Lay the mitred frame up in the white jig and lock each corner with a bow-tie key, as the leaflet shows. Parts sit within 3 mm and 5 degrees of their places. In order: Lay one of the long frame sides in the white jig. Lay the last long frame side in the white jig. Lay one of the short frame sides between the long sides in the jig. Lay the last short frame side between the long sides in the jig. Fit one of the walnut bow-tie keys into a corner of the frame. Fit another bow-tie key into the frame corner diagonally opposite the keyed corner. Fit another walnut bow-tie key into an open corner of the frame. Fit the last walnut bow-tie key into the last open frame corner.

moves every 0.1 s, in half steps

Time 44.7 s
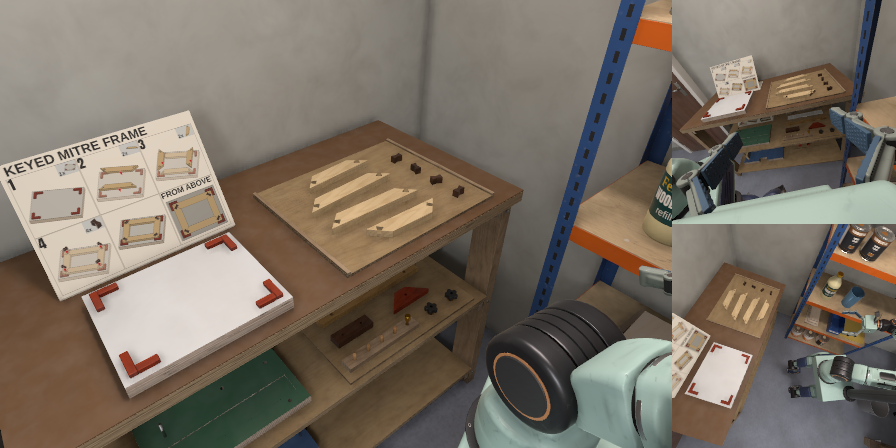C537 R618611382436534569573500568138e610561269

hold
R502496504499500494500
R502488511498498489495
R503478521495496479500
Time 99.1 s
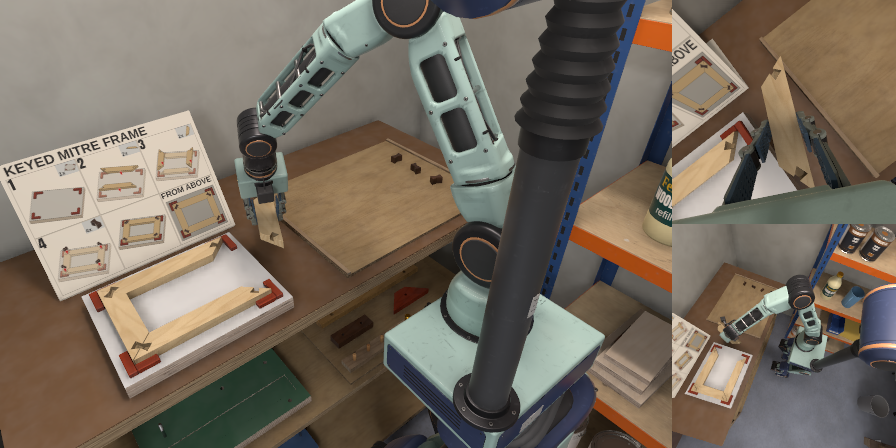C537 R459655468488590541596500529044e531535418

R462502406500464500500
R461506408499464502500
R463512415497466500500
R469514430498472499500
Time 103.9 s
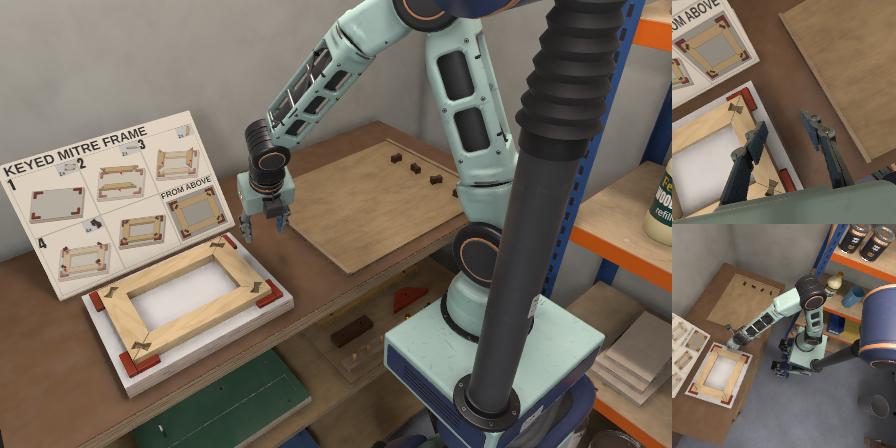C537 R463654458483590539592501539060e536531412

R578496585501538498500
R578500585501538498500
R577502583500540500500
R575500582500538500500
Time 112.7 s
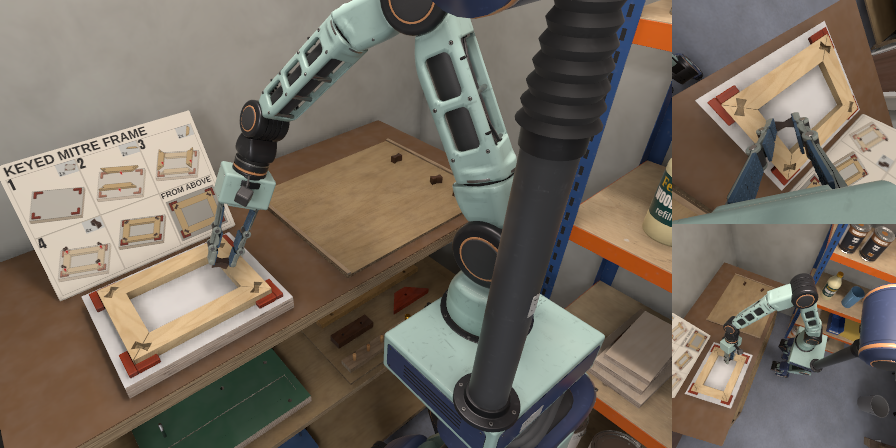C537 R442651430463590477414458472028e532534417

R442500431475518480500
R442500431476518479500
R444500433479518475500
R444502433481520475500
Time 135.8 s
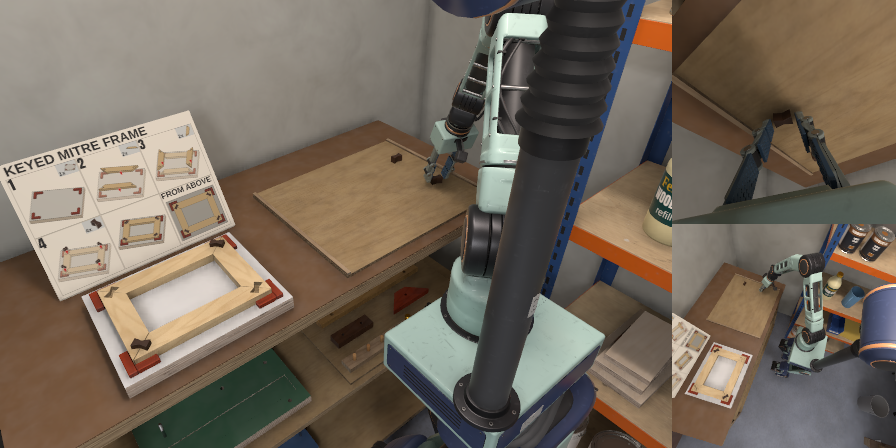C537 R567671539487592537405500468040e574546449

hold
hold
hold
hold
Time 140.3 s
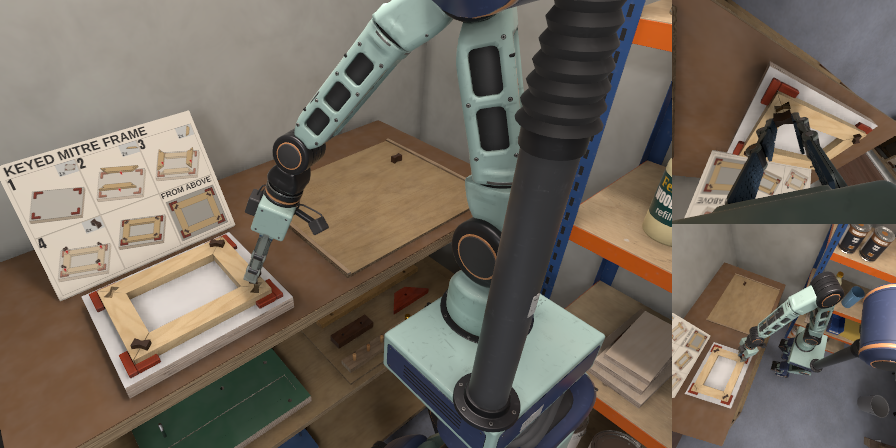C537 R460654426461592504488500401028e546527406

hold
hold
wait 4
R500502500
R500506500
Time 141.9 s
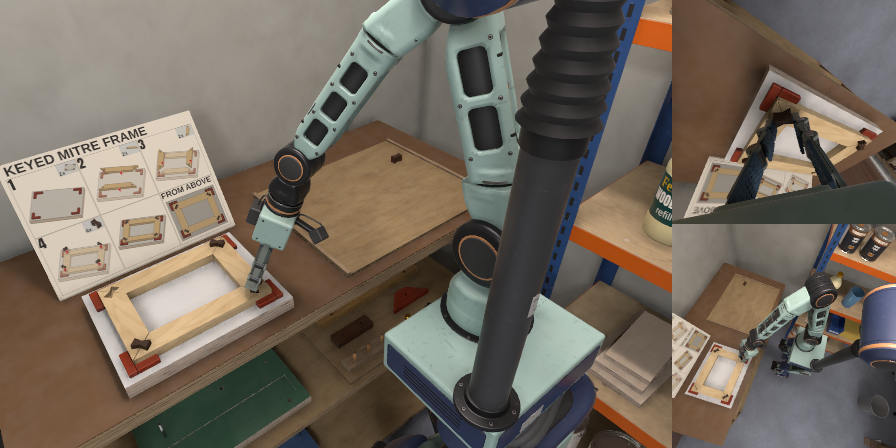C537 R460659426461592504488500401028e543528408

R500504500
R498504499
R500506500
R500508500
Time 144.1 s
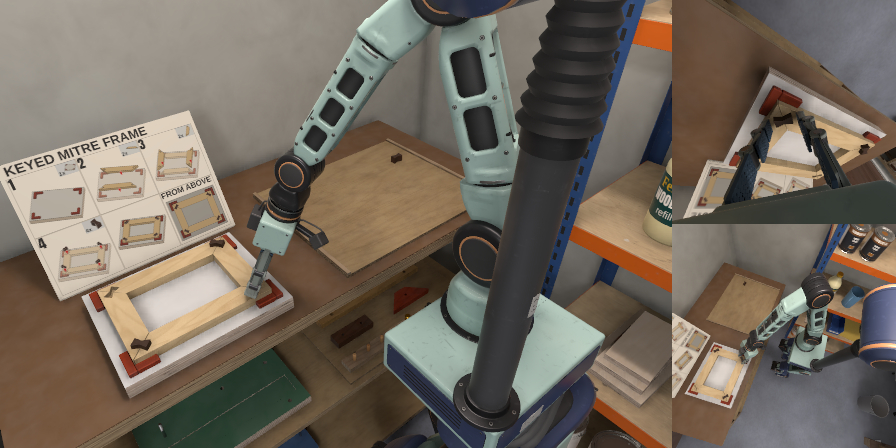C537 R460662426461592505488500401045e540529410

R502476507
R511464521500502500503
R525466553500508500500
R536476584500512500504
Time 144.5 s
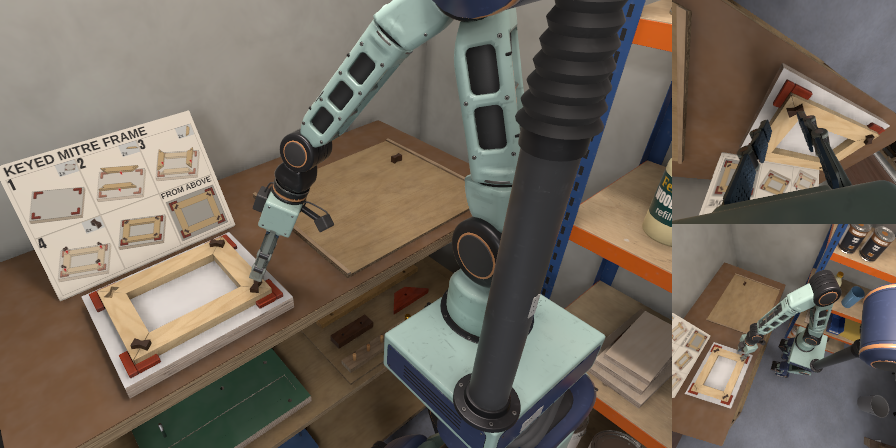C537 R464655434461592506484500401049e546527408

R543486597499512502500
R544492599500514503500
R548498601502514501500
R548500601502514501504
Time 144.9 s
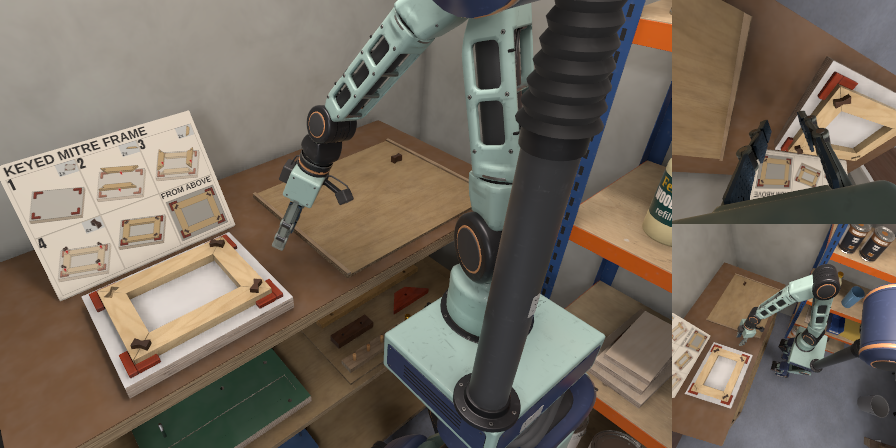C537 R473654456460591510475500403051e552527413

R548500604502516501500
R549500600502516501500
R547500598502514501500
R550502601502514501504
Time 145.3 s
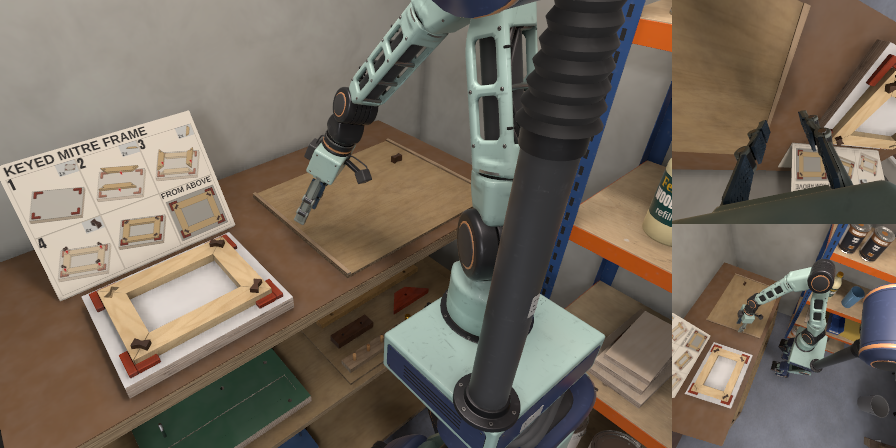C537 R484654478460591515464499407055e556529421

R550502598502516501500
R551502596503516500500
R553500598503516500500
R553500598502514501500
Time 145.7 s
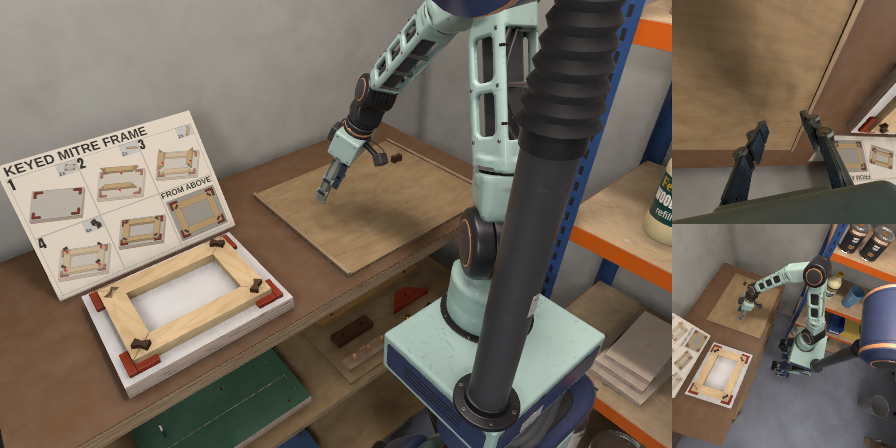C537 R496654499462590520454500411057e560533430

R554500596502514501500
R556502597502516501503
R557502596502516501500
R560502595502516501500
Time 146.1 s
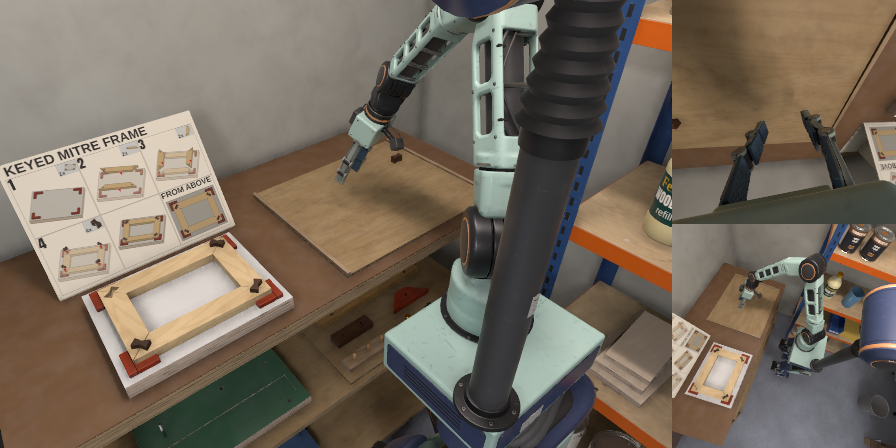C537 R507654517463590523446500416060e564538439

R558500594502516501500
R557500593503516502500
R561500594504516501500
R562502592503516500500
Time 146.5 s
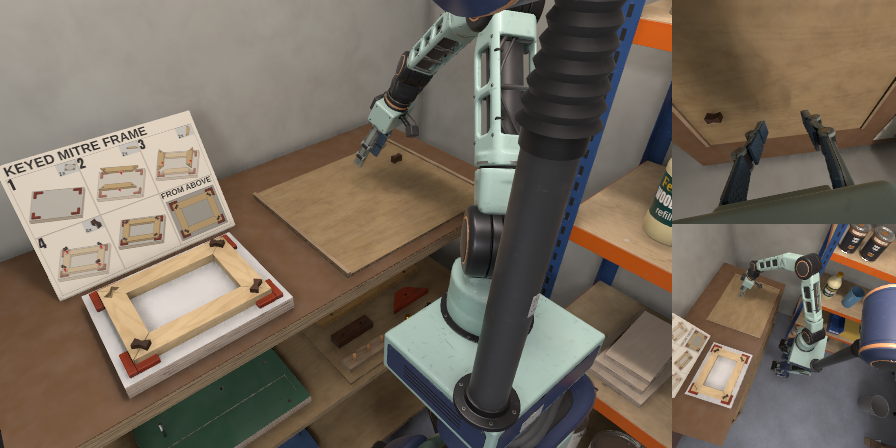C537 R522654540466589529435500424060e567544448

R563502591502518501500
R562504589502516501500
R563508591504516501500
R560518585504516501500
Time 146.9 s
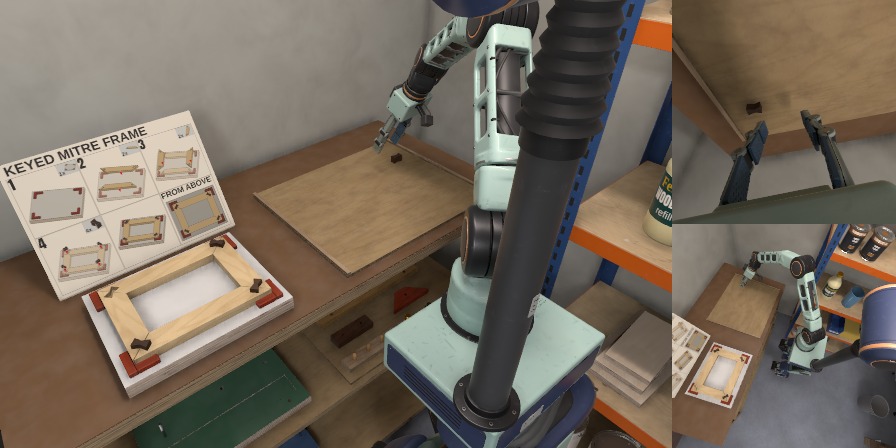C537 R535656559468589534427500432060e570553457

R551530574502514501500
R539536557502510501500
R521532532503506500500
R509522512
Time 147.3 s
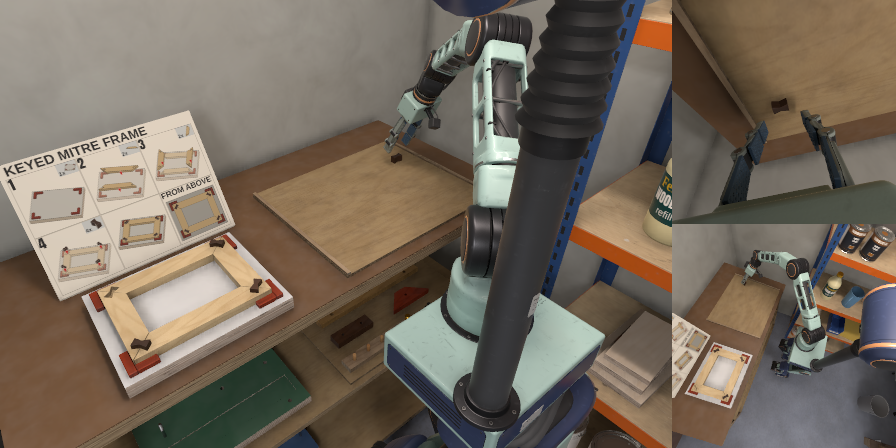C537 R542663569470589536423500436060e572563465

R500512503503502500500
R502508501
R500504500
hold
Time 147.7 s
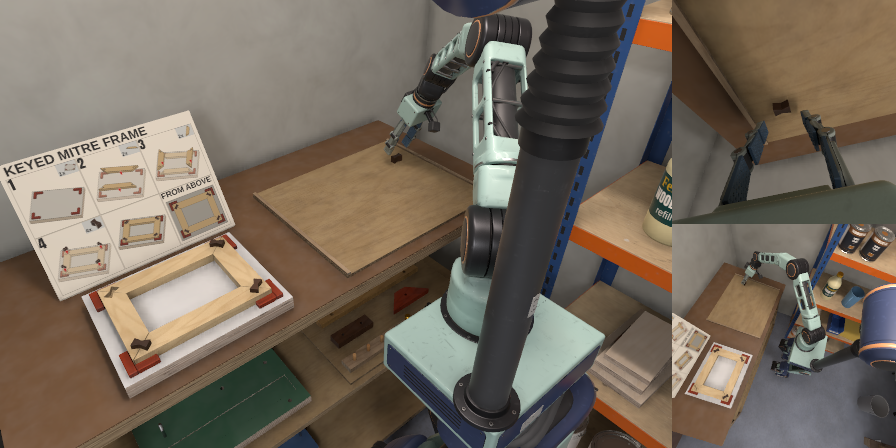C537 R543664570470588536422500437060e572564465

hold
R500500500
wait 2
R500512500
R500524500500502500492
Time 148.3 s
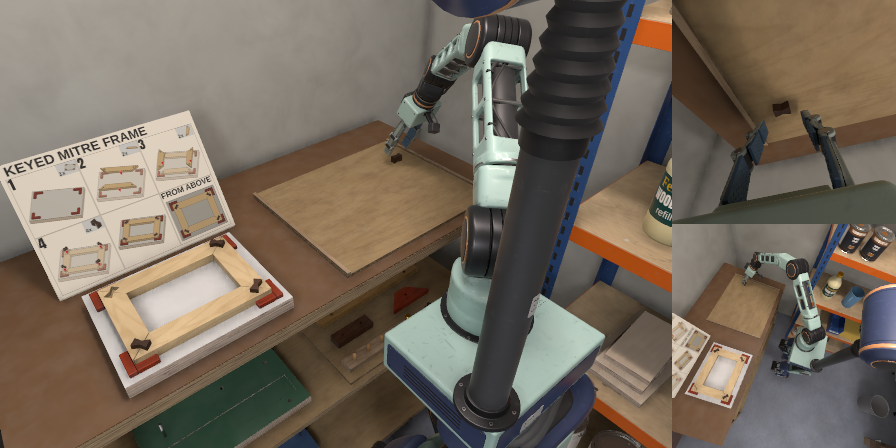C537 R543666570471588537422500437060e572564466

R500528500
R500522500500500500481
R500514500
R500508500
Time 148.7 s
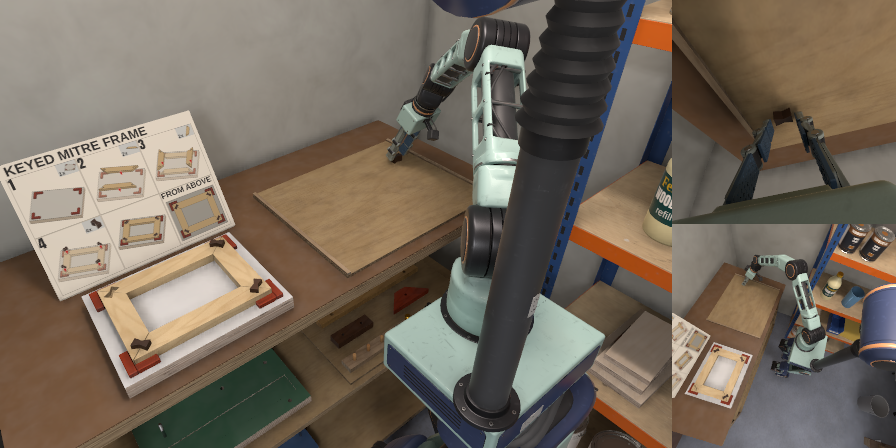C537 R543670570471588537422500437040e573567467

R500504500
hold
R500500500500500500482
hold
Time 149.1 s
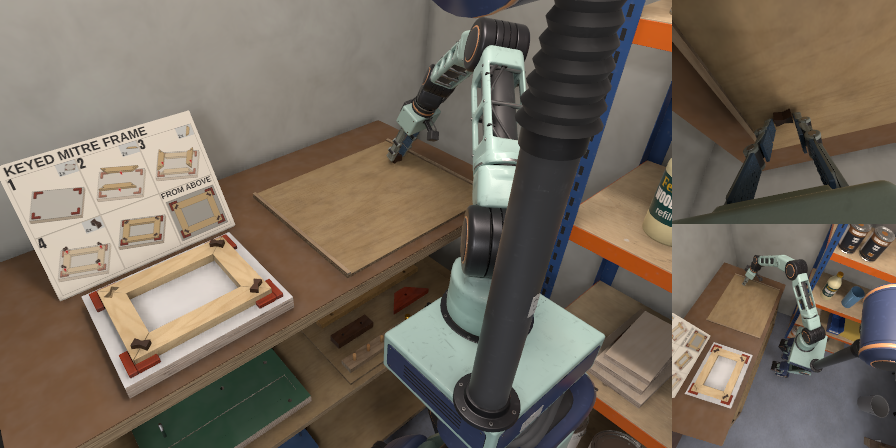C537 R543670570471588537422500437029e573567467

hold
hold
hold
hold
R500500500500500500490
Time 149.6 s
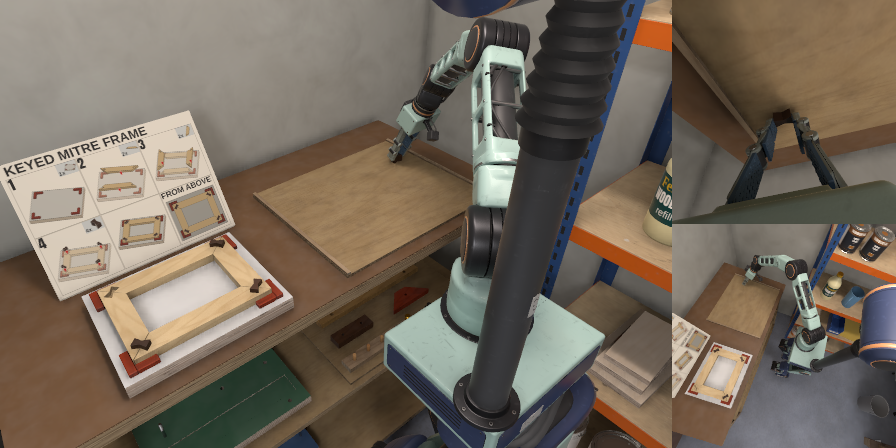C537 R543670570471588537422500437029e573567467

hold
hold
hold
hold
R500478500
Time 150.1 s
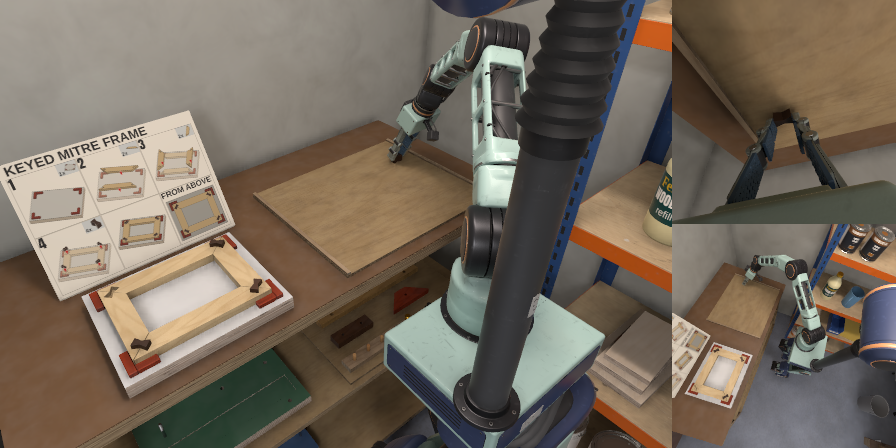C537 R543670570471588537422500437028e573567467

R495454496
R482432481500498500500
R464426464500494500500
R444438445500492500500
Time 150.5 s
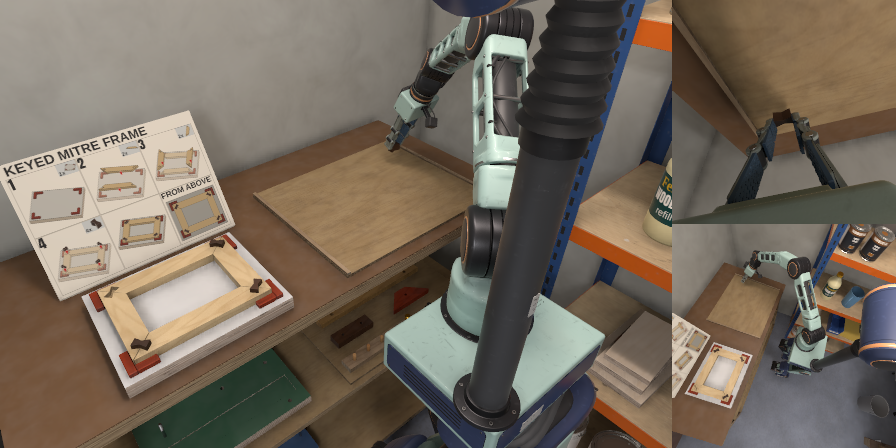C537 R539658566470588537423501436028e571558461

R428460433497490500500
R420478427497488500500
R420488424498488499500
R418496423500488500500
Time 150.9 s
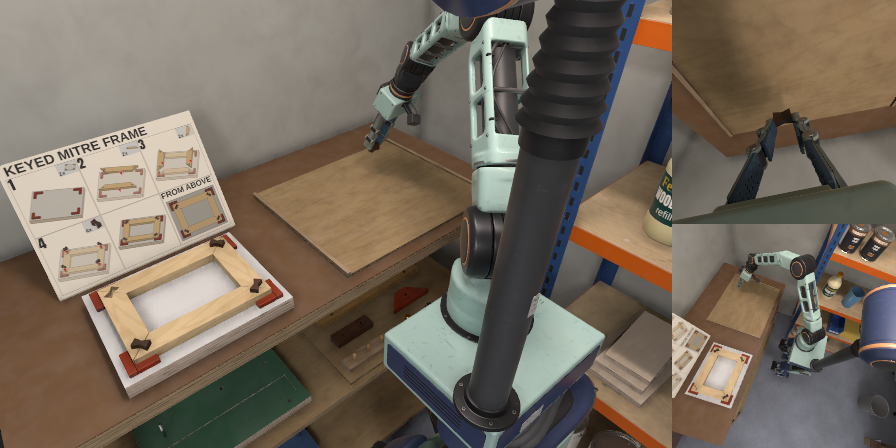C537 R522651551467588534428500430028e565548452

R418500423500488500500
R418500423499488502500
R418500423497486500500
R420500424498486499500
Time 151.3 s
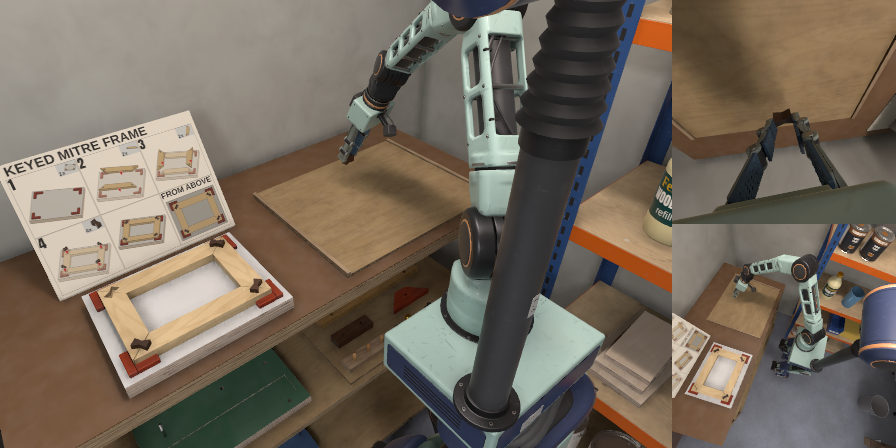C537 R504651534464588531435500424028e560542445

R418500423500488500500
R418500423499488502500
R418500423497488500500
R418498423498488499500
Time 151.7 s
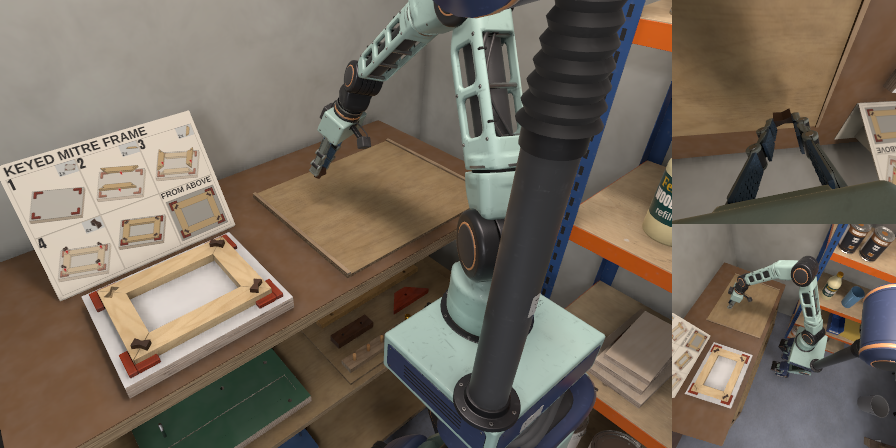C537 R486651517462588527442500418028e553538439

R420498424500488500500
R419500421499488502500
R418500423499488502500
R420500424500488500500
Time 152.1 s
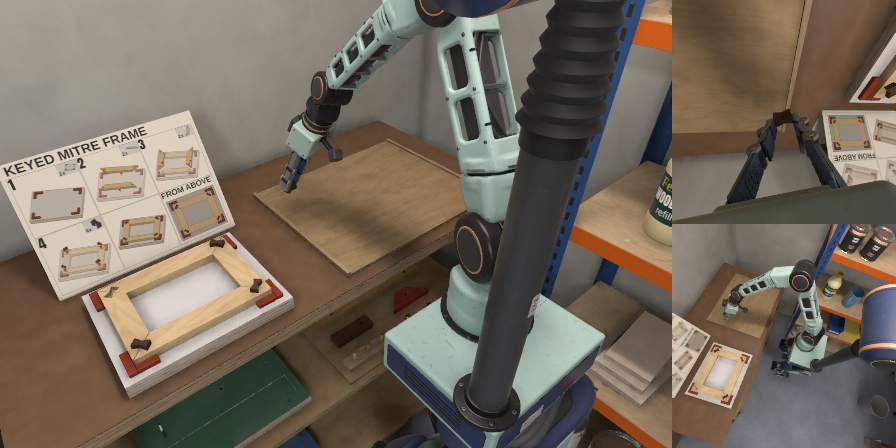C537 R471651502460588524449500414028e546536433

R418500423500488500500
R418500423500488500500
R418500423500488500500
R418498423499488502500
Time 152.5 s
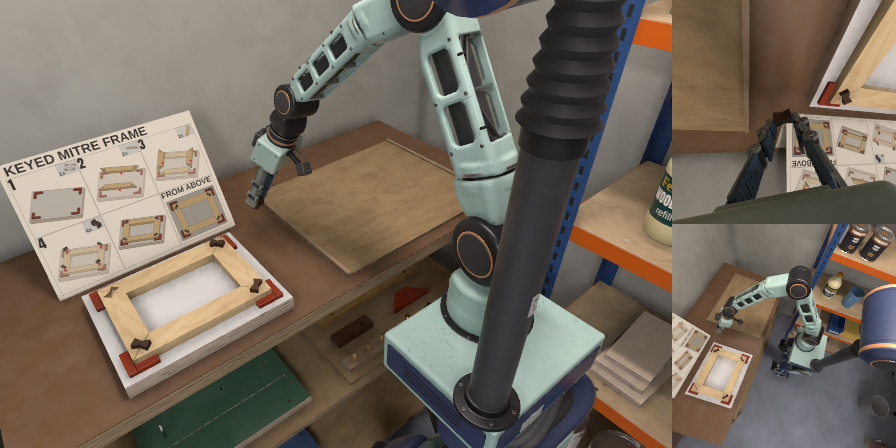C537 R451651484458589520457500410028e537536428

R418498423499488502500
R420500424500488500500
R419502421500488500500
R419500421502488501500
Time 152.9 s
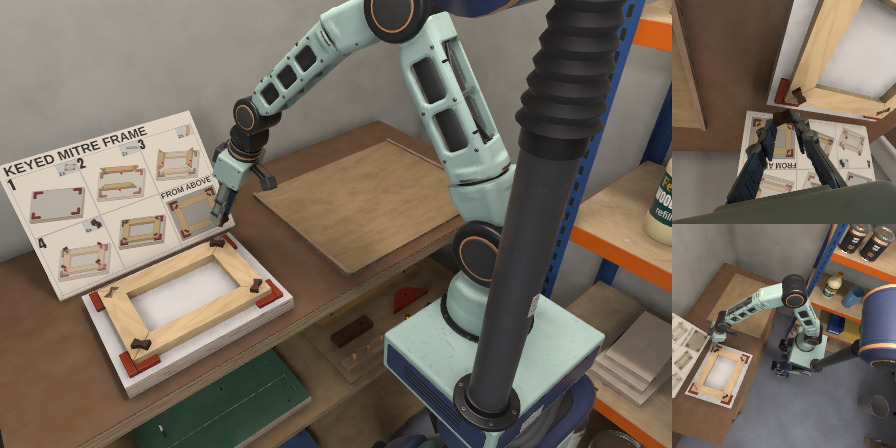C537 R433651467456589516466500406028e527538423

R418498423502488501500
R418500423500488500500
R418500423499488502500
R421500423499488502500
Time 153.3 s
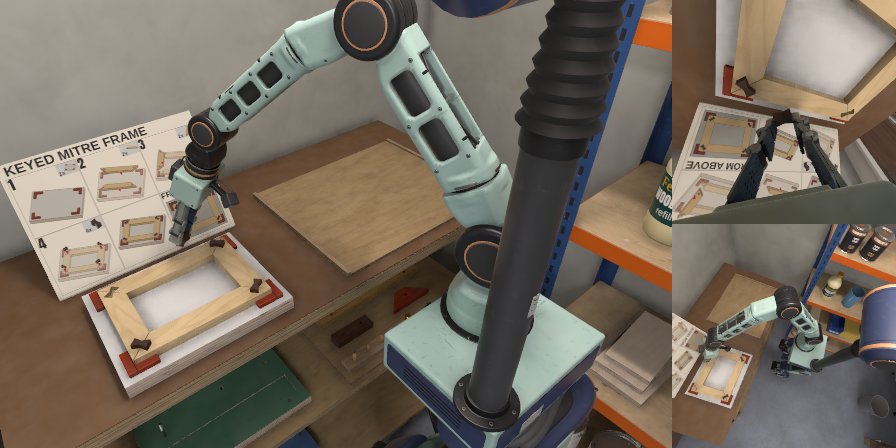C537 R415651450455589512474500403028e517542417

R418500423500488503500
R420502424502488501500
R420502424500488500500
R428504430499490502500
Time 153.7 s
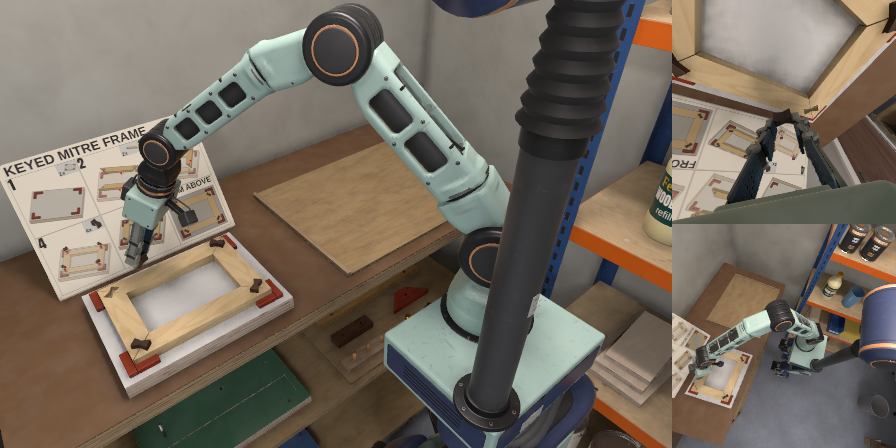C537 R398651433454589508483500401028e506548412

R437508440499490502500
R458510459
R476510476500496503500
R489508489
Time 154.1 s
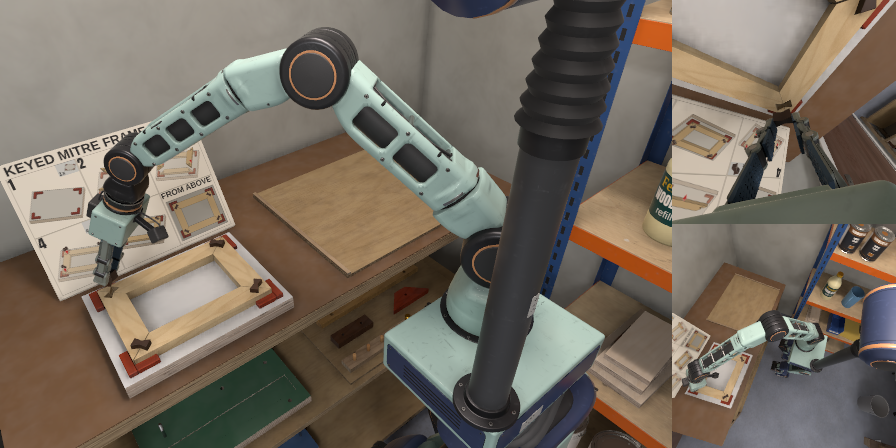C537 R388653423453588505488500401028e499554409

R494504495
hold
hold
hold
hold
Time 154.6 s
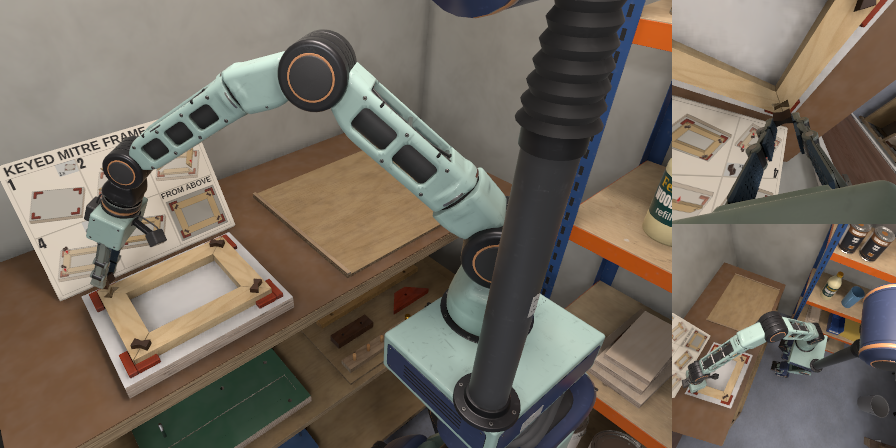C537 R387654423453588505488500401028e499554409

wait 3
R500504500500500497500
R500508500
R500512500500500500500
R500512500
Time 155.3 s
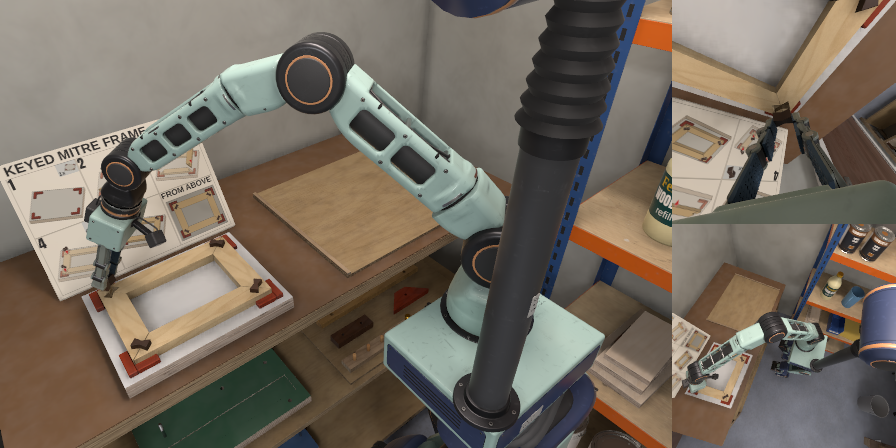C537 R387655423454589505488500401028e498555409

R500512500
R500512500
R500512500
R500510500
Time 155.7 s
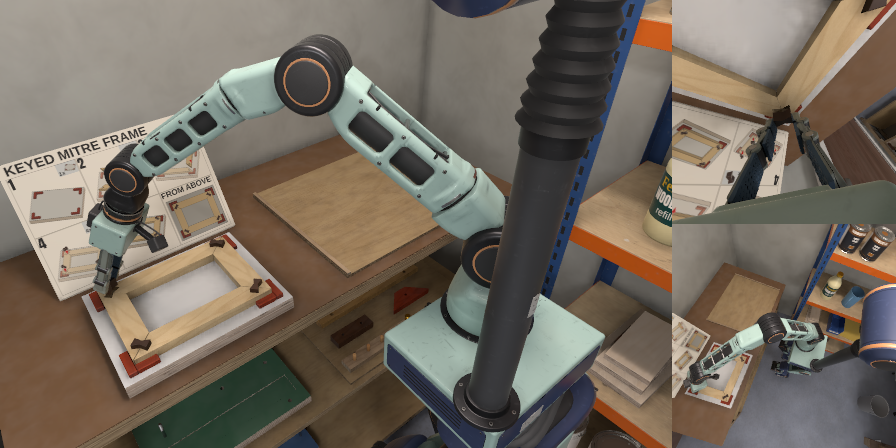C537 R387658423454588505488500401028e497556409

R500510500
R500508500
hold
R500504500
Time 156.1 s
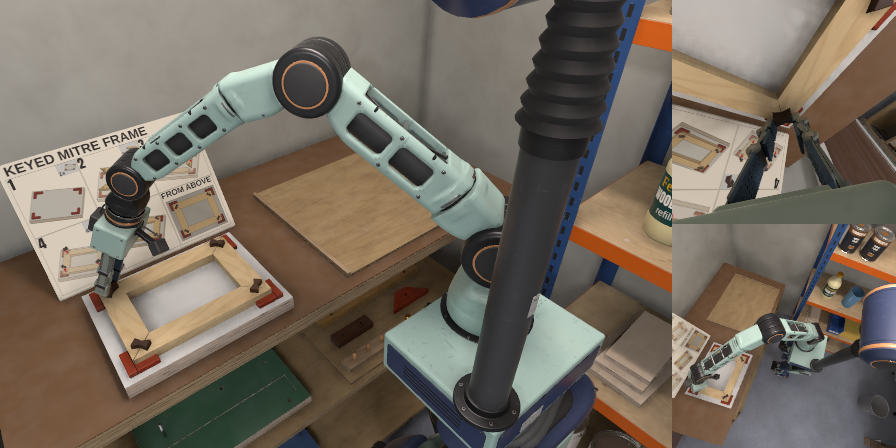C537 R387659423453588505488500401028e497557409

R500506500
R500508500
R500510500
R500510500
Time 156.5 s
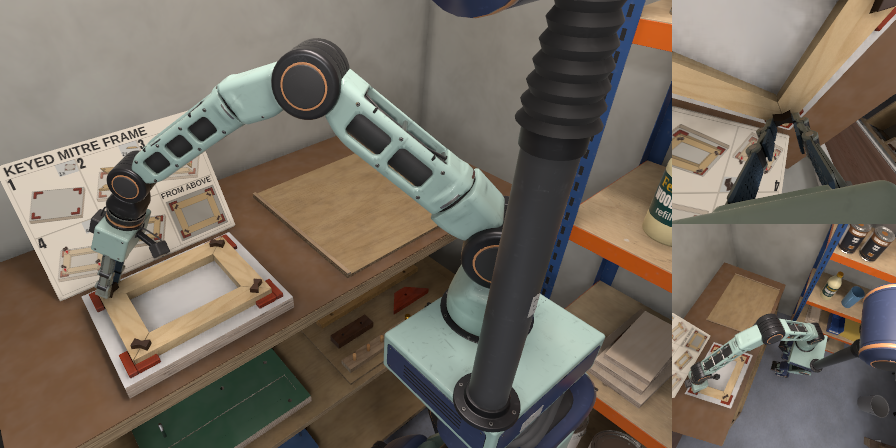C537 R387661423454588505488500401028e496557409

R500510500
R500506500
hold
hold
R500504500501500498516
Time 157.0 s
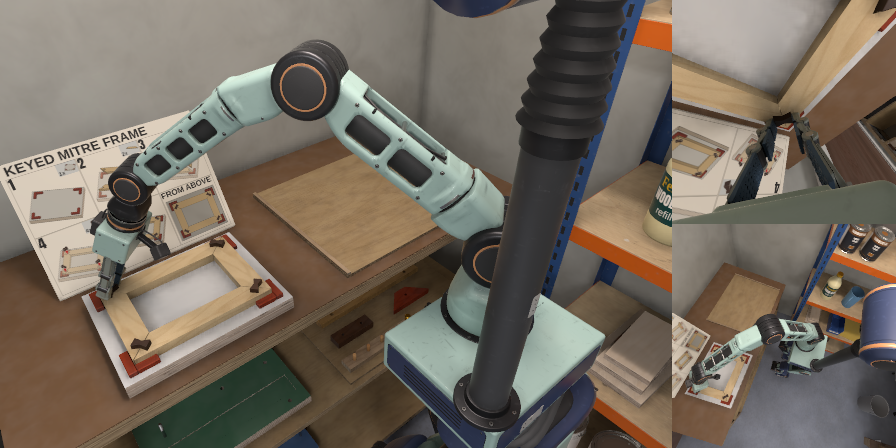C537 R387662423453588505488500401028e496558410

hold
hold
hold
hold
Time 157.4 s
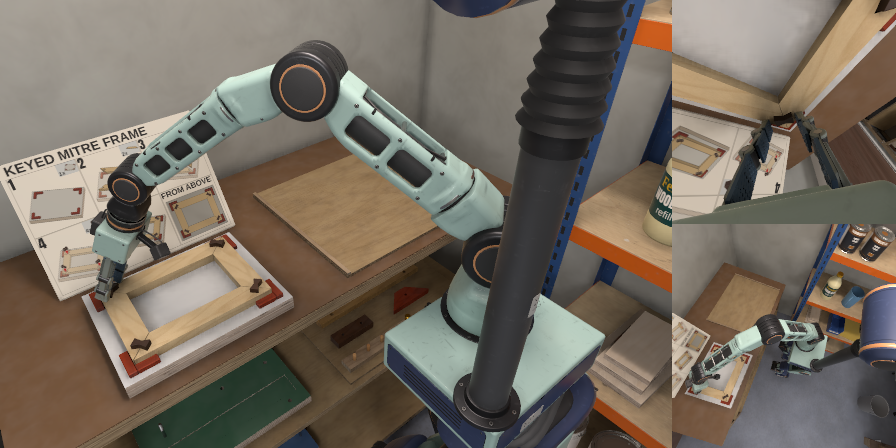C537 R387662423454588506488500401044e496558409

hold
R500494497
R500474497
R506448492497502500517
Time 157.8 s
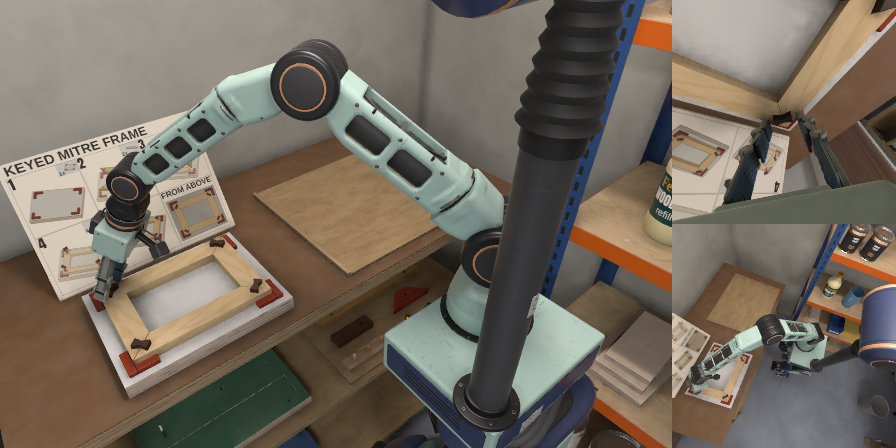C537 R387660423454589506488500401045e496557409

R519428482496506499500
R536426464492512497540
R549434447488518496540
R560448437487522494540
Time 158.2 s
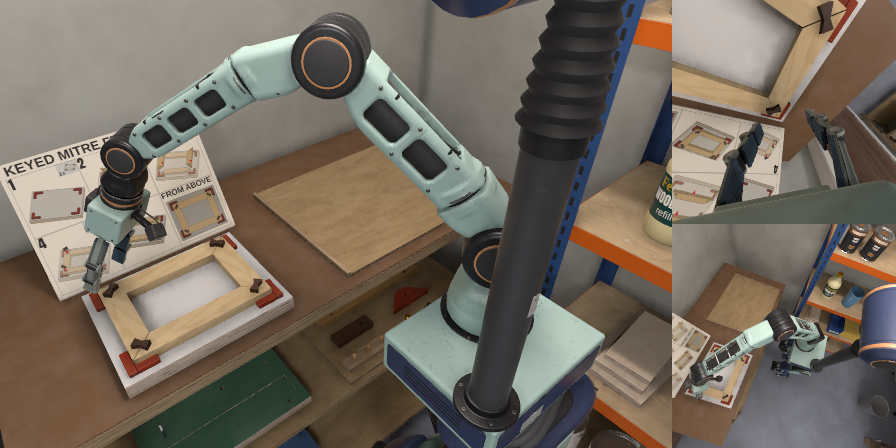C537 R394645415455589504480494402083e505547404

R564458431486524492527
R563466433486522492500
R557472441488520493500
R543480455491516493500
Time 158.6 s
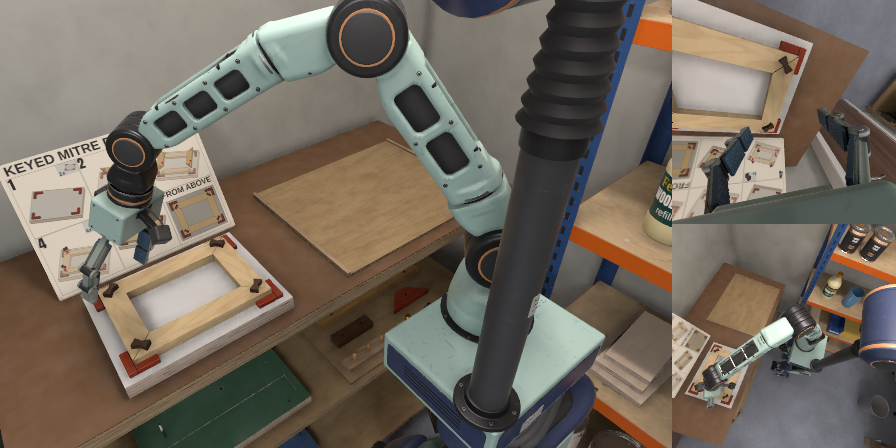C537 R407637401460591502464486408110e516538397

R528488471494510495500
R515494484497506498500
R508496493498504499500
R502498494
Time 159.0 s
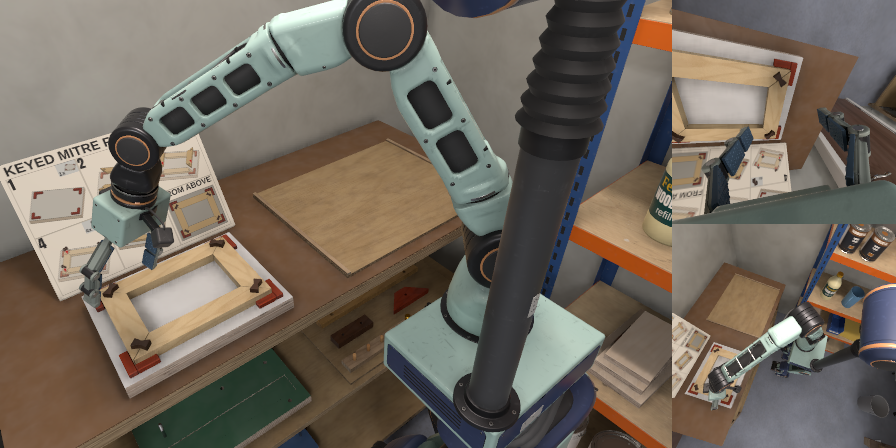C537 R411635397461592502458484410110e519536394

hold
hold
hold
hold
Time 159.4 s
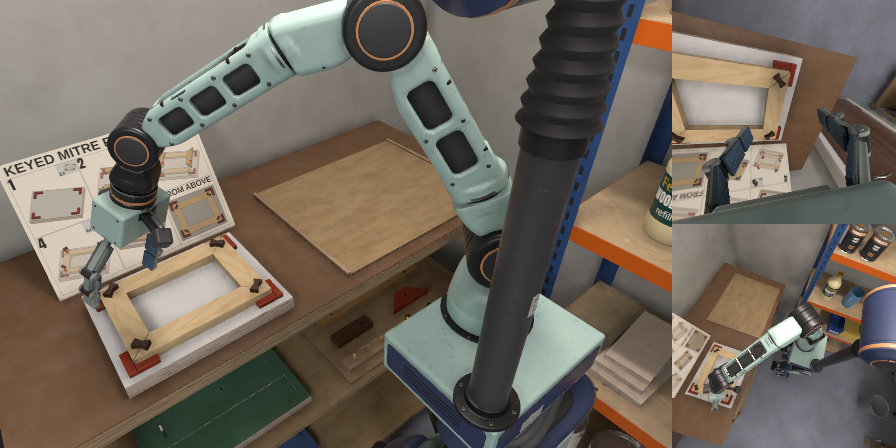C537 R411635396462592501458484411110e519536394

hold
hold
hold
hold
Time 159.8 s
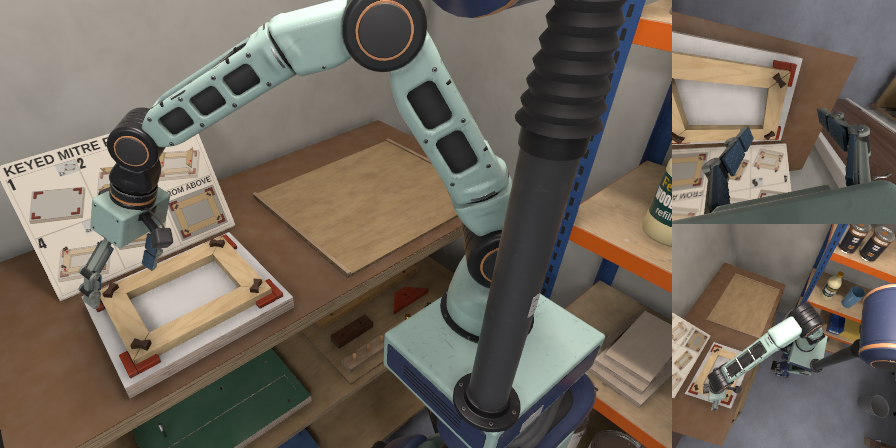C537 R411635397462592501458484411110e519536394

hold
